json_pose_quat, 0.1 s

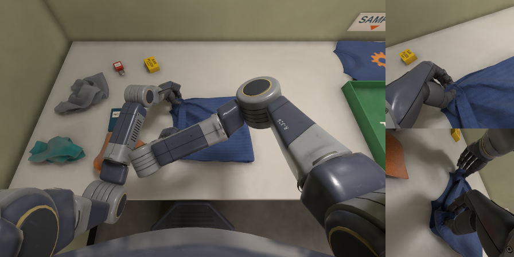R 359 59 38, 0 -34 -94, 100 0 0, 2, tips 16 42 123, 21 60 126, 4 58 125, -12 52 122, -28 54 109. L 560 58 44, 0 -42 -91, -100 0 0, 5, tips 17 -41 122, 20 -61 125, 5 -59 125, -13 -56 122, -28 -57 109. Base. Head 0 62. Camera 98 1 680, 47 0 -88, 0 -100 0
{"right": {"position": [0.359, 0.059, 0.038], "rotation": [0.125, 0.695, 0.697, -0.122], "gripper": 0.002, "thumb": [0.016, 0.042, 0.123], "index": [0.021, 0.060, 0.126], "middle": [0.004, 0.058, 0.125], "ring": [-0.012, 0.052, 0.122], "little": [-0.028, 0.054, 0.109]}, "left": {"position": [0.560, 0.058, 0.044], "rotation": [0.153, 0.692, -0.689, 0.152], "gripper": 0.005, "thumb": [0.017, -0.041, 0.122], "index": [0.020, -0.061, 0.125], "middle": [0.005, -0.059, 0.125], "ring": [-0.013, -0.056, 0.122], "little": [-0.028, -0.057, 0.109]}, "base": [0.000, 0.000, 0.000], "head": [0.000, 1.083]}

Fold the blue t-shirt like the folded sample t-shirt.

{"right": {"gripper": 0.000, "thumb": [0.018, 0.062, 0.113], "index": [0.021, 0.045, 0.121], "middle": [0.004, 0.051, 0.122]}, "left": {"position": [0.559, 0.057, 0.044], "rotation": [0.152, 0.692, -0.689, 0.151], "gripper": 0.000, "thumb": [0.017, -0.059, 0.114], "index": [0.020, -0.048, 0.120], "middle": [0.005, -0.053, 0.122], "ring": [-0.013, -0.055, 0.121]}}
